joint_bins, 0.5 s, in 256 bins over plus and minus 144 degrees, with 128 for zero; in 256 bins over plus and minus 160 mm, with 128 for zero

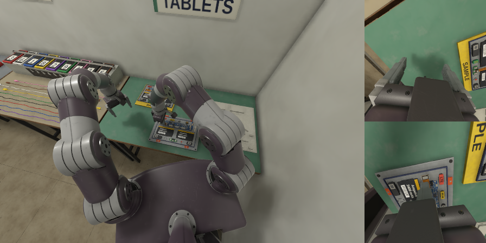R joints -29 35 25 86 -1 35 -35, 437 18 37, 0 -1 -100, 90 -43 0, 0. L joints 6 39 19 71 0 50 23, 546 243 87, 1 0 -100, 50 -87 1, 94. Torso joints 678. Base. Camera 10 -13 719, 51 -11 -85, -21 -98 0

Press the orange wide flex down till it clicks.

128 129 129 128 128 127 128 0 128 128 128 128 128 128 128 255 128 128 128 128
